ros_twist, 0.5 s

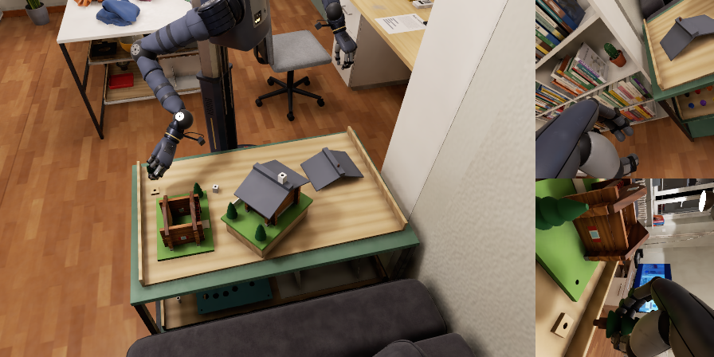R -19 -618 129, -57 -41 -71, 52 -85 7, 21, tips 15 28 124, 24 62 125, 6 65 125, -10 42 56, -22 41 52. L 418 221 217, 0 0 -100, -86 51 0, 24, tips 15 -27 124, 24 -66 125, 6 -66 125, -10 -40 66, -21 -39 60. Base. Camera 761 -1305 1144, -28 61 -74, 91 42 -1

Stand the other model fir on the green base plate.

right_twist: {linear: {x: 0.051, y: -0.040, z: -0.023}, angular: {x: -0.34, y: 0.00, z: 1.03}}
right_gripper: {position: 0.006}
right_thumb: {thumb_x: 0.000, thumb_y: 0.000, thumb_z: -0.002}
right_index: {index_x: 0.000, index_y: 0.000, index_z: 0.000}
right_middle: {middle_x: 0.000, middle_y: -0.002, middle_z: -0.002}
right_ring: {ring_x: 0.001, ring_y: 0.003, ring_z: -0.001}
right_little: {little_x: -0.001, little_y: 0.002, little_z: -0.002}
left_twist: {linear: {x: 0.000, y: 0.000, z: 0.000}, angular: {x: 0.00, y: 0.00, z: 0.00}}
left_gripper: {position: 0.024}
left_thumb: {thumb_x: 0.000, thumb_y: 0.000, thumb_z: 0.000}
left_index: {index_x: 0.000, index_y: 0.000, index_z: 0.000}
left_middle: {middle_x: 0.000, middle_y: 0.000, middle_z: 0.000}
left_ring: {ring_x: 0.000, ring_y: 0.000, ring_z: 0.000}
left_little: {little_x: 0.000, little_y: 0.000, little_z: 0.000}
cmd_vel: {linear: {x: 0.000, y: 0.000}, angular: {z: 0.000}}
